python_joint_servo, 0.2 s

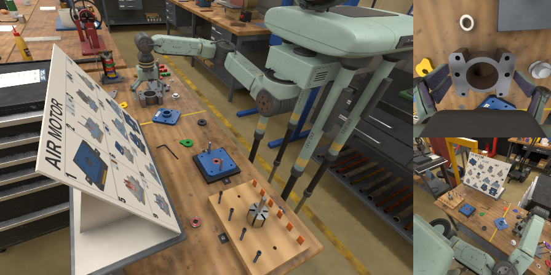R joints 91 100 -83 86 -80 98 -89, 609 -408 9, 0 0 -100, -100 7 0, 120. Torso joints 613. Base. Camera 812 504 524, -39 -66 -64, -89 46 7
arm.servo_j([1.587, 1.754, -1.443, 1.508, -1.393, 1.707, -1.554])
arm.gripper.move(0.120)
torso.move(0.613)
base.move(0.000, 0.000, 0.000)

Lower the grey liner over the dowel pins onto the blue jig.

arm.gripper.move(0.080)
